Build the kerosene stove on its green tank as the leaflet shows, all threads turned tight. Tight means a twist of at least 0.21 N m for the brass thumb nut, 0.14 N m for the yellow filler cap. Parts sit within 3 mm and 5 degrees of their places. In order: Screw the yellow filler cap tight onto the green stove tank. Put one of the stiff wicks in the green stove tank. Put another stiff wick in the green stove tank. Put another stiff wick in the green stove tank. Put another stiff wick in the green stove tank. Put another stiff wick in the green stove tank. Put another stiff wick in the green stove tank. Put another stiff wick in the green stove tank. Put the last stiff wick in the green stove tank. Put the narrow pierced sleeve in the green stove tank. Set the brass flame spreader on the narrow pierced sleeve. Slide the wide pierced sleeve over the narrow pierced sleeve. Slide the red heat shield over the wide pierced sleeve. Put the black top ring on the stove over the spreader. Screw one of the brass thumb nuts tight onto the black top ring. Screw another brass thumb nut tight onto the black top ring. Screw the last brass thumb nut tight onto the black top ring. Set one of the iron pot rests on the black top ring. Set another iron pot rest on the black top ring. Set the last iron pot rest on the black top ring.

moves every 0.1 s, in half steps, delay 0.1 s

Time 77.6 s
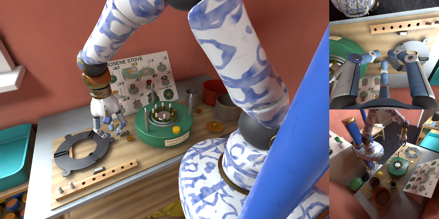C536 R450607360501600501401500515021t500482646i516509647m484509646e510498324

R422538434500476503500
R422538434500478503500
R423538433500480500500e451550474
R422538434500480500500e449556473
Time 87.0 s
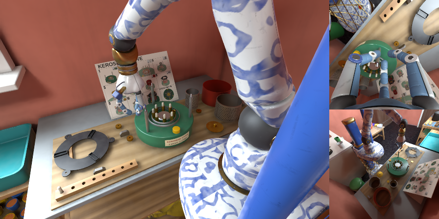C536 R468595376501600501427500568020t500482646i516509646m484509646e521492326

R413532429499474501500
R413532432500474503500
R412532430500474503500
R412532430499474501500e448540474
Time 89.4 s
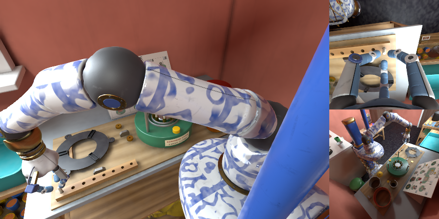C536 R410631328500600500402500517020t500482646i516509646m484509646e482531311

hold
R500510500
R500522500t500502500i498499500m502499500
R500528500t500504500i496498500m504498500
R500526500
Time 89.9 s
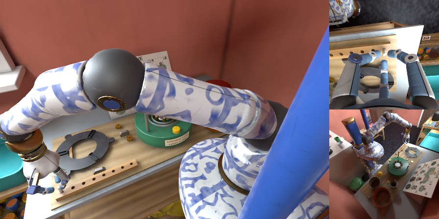C536 R410633328500600500402500518020t500482646i516509646m485509646e481533312

R500514500t500504500i496498500m504497500
R500506500t500504500i496497500m504497500
Rt500504500i496497500m504497500
Rt500504500i496497500m504498500
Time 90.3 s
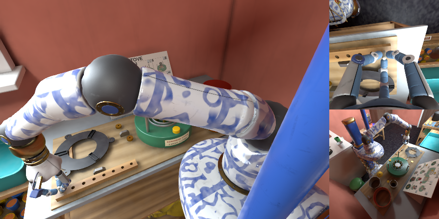C536 R410636329500600500402500518010t500487646i511507647m489506647e480534312

Rt500501499i497498498m503498498
Rt500505497i492496495m508496495
R500496500t500509494i487493491m513493491
R500480500t500510495m513493492
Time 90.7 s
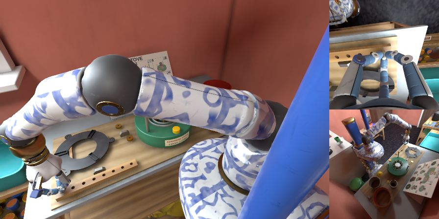C536 R410636328500600500402500518006t500489646i510505646m491505646e480534312

R501458501
R507434507500504500500
R515418516500508500500
R533420538500512500500e534442504
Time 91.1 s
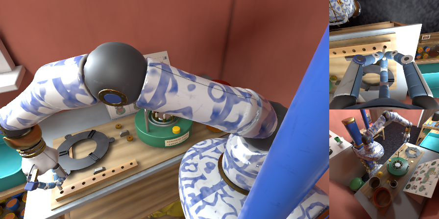C536 R411626329500600500402500519005t500489646i509505646m491505646e482530312

R552434559500516500500e537440510
R566450574500518500500
R571464579501520499500
R574470582500522497500
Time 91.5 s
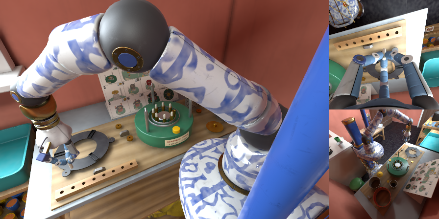C536 R421614342499600501405499530005t500489646i509505646m491505646e490517314

R576470580500522497500
R579470580501524499500
R578470577501526499500e536464520
R578470577500526500500e535468518
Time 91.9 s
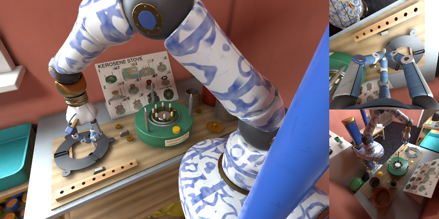C536 R437607359499600501411499546005t500489646i509505646m491505646e499507320

R578470577500526500500
R580470576500526497500
R581470574500526497500
R582472573501528499500
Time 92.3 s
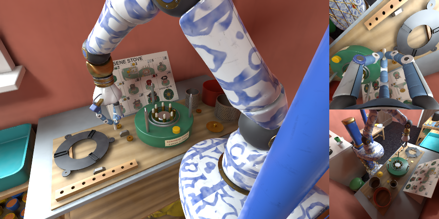C536 R454601375500600501421499562005t500489646i509505646m491505646e507500325

R585472570501528499500
R585470567500526497500
R586470566500526497500e530484517
R591470564501526499500e530486514
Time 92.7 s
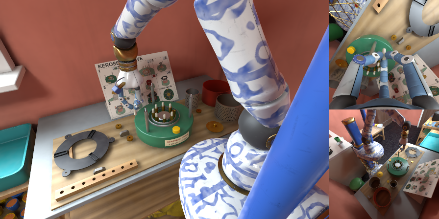C536 R471595389500600501435499576005t500489646i509505646m491505646e515495330

R590470561500524500500
R590474561500522500500
R592480560501522499500
R590500558500522497500
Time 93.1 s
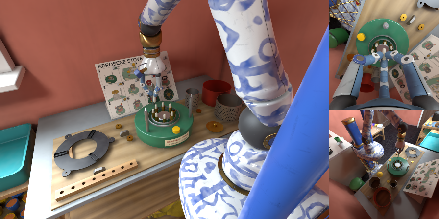C536 R490589402499600501449499586005t500489646i509505646m491505646e522492334

R586526554500520497500
R567560545501518499500e472520537
R545582531501514499500e459526539
R525580514501512499500e462526536
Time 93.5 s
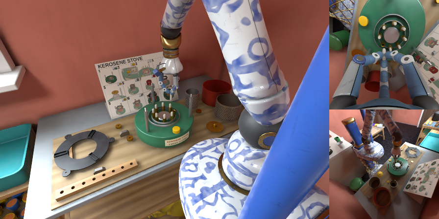C536 R506597413501600501461500592005t500489646i509505646m491505646e522494341

R510562507e474520525
R504534501501504501500e486512512
hold
hold
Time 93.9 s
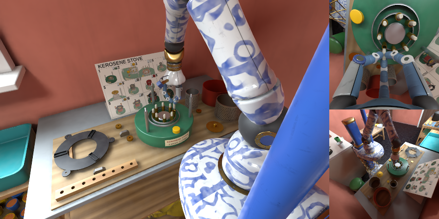C536 R509608414501600501466500594005t500489646i509505646m491505646e515498347

hold
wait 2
R499500499
hold
hold
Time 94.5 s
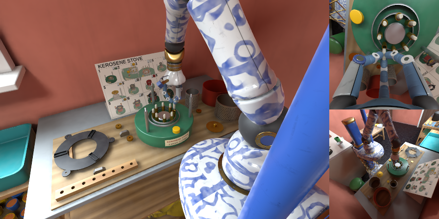C536 R509608414501600501466499594005t500489646i509505646m491505646e515498347

hold
R499506501
R499514501
R500520500
R500520500
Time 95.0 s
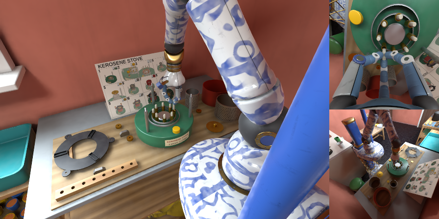C536 R508609414501600501466499594005t500489646i509505646m491505646e515499347

R500522500
R500524500
R500530500
R500532500
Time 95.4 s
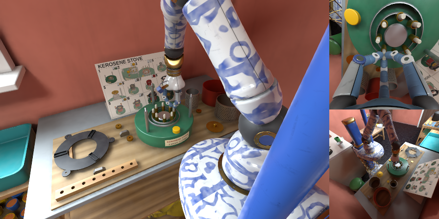C536 R508614414501600501466499594005t500489646i509505646m491505646e513500349

R500522500
hold
hold
hold
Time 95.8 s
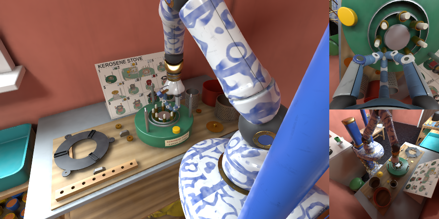C536 R508618414501600501466499594005t500489646i509505646m491505646e512502352

R500498500t500507496i491494495m509495495
Rt500502499i497498499m503498499
Rt500499500i501500500m499500500
Rt500499500i501501500m499501500
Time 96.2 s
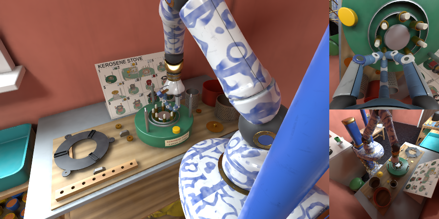C536 R508618414501600501466499594005t500489646i510505646m491505646e512502351

Rt500498500i501501500m499501500
Rt500498500i502501500m498501500
Rt500495500i504503500m495503500
Ri504503500
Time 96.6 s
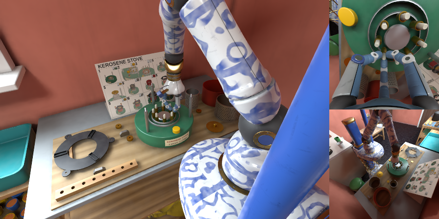C536 R508618414501600501466499594010t500486646i512506647m489506647e512502351

Ri504502500
R500494500
R500480500m499501500
R505466507500502500500t500496500i504502500m496503500
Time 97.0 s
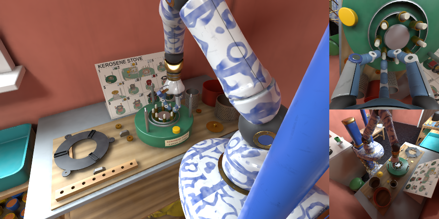C536 R508617414501600501466499594019t500482646i516509646m485508647e512502351

R515456525500506500500t500490500i508505500m492505500
R528460547500510500500t500485500i512508500m487507500
R541482568500514500500t500483500i515509500m485509500
R550506581500518500500t500482500i517510500m483510500
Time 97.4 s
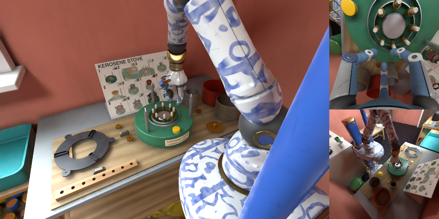C536 R512610420500600501470499596040t500471646i524514647m476514647e514500351

R553518587500522500500t500482500i517510500m483510500e489546574
R555520588500522500500t500484500i515508500m485509500
R553520587501522499500
R553518587501520499500i505503500m495503500
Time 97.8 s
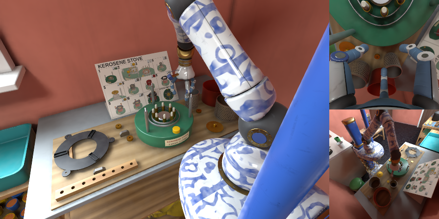C536 R523613438501600500485500599083t500450646i542525647m457525647e513509366

R553518587503518500500
R549516580501516501500
R540514563501512501500
R527510544
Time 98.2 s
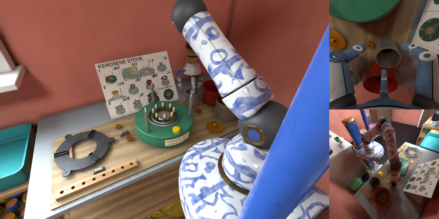C536 R534617455501600499498501600089t500447646i545526647m454526647e517519381

R514504521503502500500
hold
hold
hold
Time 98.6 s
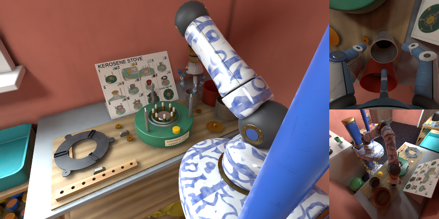C536 R536618459501600500500500600089t500447646i545526647m454526647e520523386

R500518500
R500538497t500503500i498499500m502499500e492520509
R499548499t500509500i493496500m507496500
R499544499t500512500i490494500m510494500
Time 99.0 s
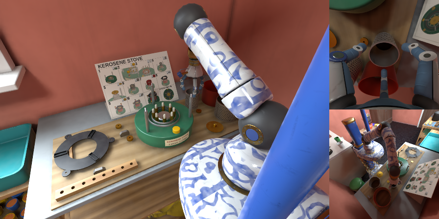C536 R536623459501600500500500600087t500448646i545526647m455526647e519525387

R501526499t500501500i499499500m501499500
Rt500505500i493496499m507496499
R500500500t500511498i486492497m514492497
Rt500519496i477487493m523487493
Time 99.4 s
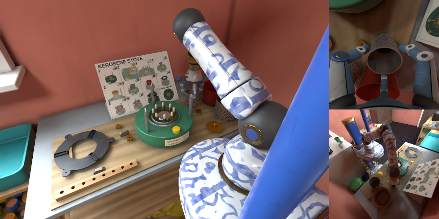C536 R536628459501600500500500600073t500456646i538522647m461522647e518527388

Ri479488494m521488494
hold
R500496500
R499474499500498500500
R497446497500496500500
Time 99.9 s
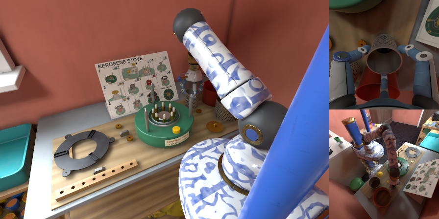C536 R536627459501600500499500600069t500457646i537521646m463522646e518527388

R490416488500492500500
R481400477500486500500
R467400459500482500500e490440442
R455412445499482499500
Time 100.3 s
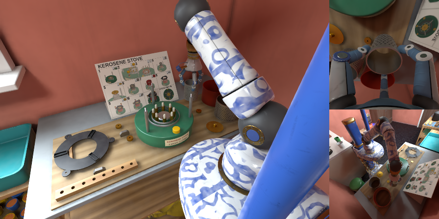C536 R533610456501600501492499600069t500457646i537521646m463522646e519519382

R439432430499480499500
R433450422499478499500
R428464415499478501500
R425470413497478500500
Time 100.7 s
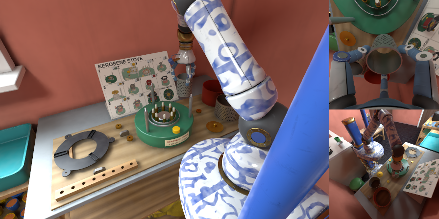C536 R521596442501600502477499597069t500457646i537521646m463522646e516506366

R425474413499478499500e498464422
R424476411499480499500e501470425
R425482413497482500500e507474430
R431492418497484500500
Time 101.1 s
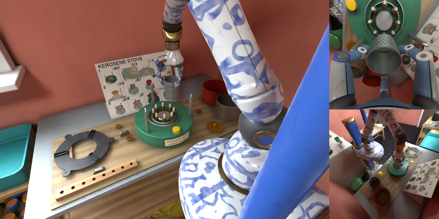C536 R505591423501600502463499593069t500457646i537521646m463522646e517498350

R451516441499488501500
R473534470500492500500
R490530491
hold
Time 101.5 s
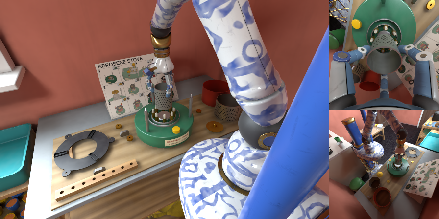C536 R496595413501600502456499590069t500457646i537521646m463522646e517496342

hold
R503498500499500501500
hold
hold
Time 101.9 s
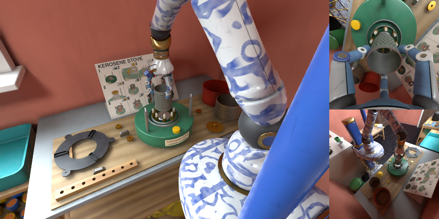C536 R496596413500600501456499590069t500457646i537521646m463522646e517496342

R500510500
R499522499
R499538499
R500548500
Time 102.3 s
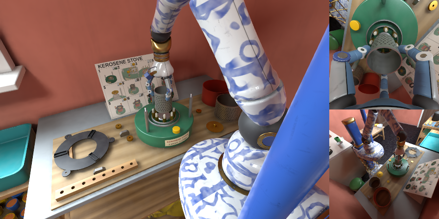C536 R496599413500600501456499590069t500457646i537521646m463522646e516497343

R500546500
R500538500
R500530500
R500524500
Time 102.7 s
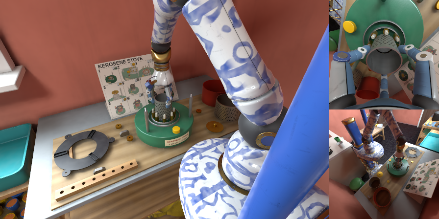C536 R496608413501600501456500590069t500457646i537521646m463522646e513500346

R500514500
hold
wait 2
R500500500t500508499i489494498m510493498
Rt500500499i500500501m501500500
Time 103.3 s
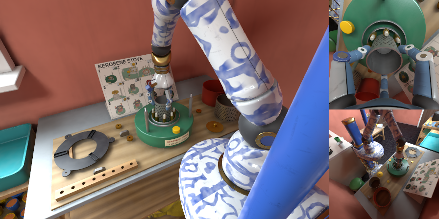C536 R496610413500600501456499590070t500457646i537521646m462522646e511501347

Rt500499500i501500500m499500500
R501500499t500499500i501501500m499501500
Rt500498500i501501499m499501500
Rt500498500i502501500m498501500
Rt500492500i508504500m492504500
Ri507504500m493504500
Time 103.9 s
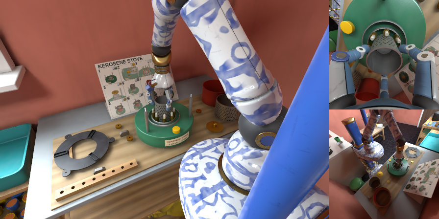C536 R496610413500600501456499590075t500454646i539523646m461523646e512501347

Ri505503500m495503500
hold
hold
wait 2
R500484500
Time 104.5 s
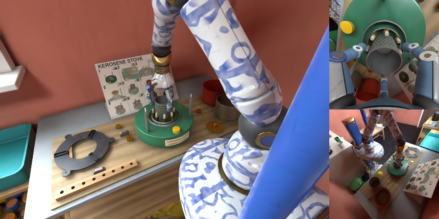C536 R496610413500600501456499590089t500447646i545526646m454527646e512501347

R501464501t500504500i497498500m503498500e508490485
R506440500500504500500t500509500i492496500m508495500
R511422500500508500500t500512500i489494500m511494500
R531414499500510500500t500512500i490494500m510494500
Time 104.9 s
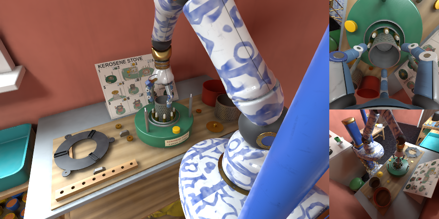C536 R497603413500600501457499590083t500451646i543525646m457525646e514498344

R555418496499512499500t500511500i490494500m510494500
R580440495499514499500t500511500i490494500m510494500
R596466496499516499500t500511500i490494500m510494500e557474485
R606494497500516500500t500511500i490494500m510494500e549482491
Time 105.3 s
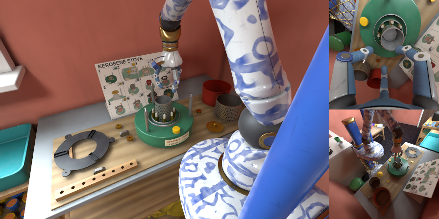C536 R507587412500600501465499594055t500465646i531518646m469518646e526491339

R607512495499518499500t500501500i498499500m501499500e542486498
R606528494500518497500t500506498i492495497m508495497e533492506
R602538496500518497500t500503500i497498500m503498500e519496512
R596550496500518497500t500503501e502504521
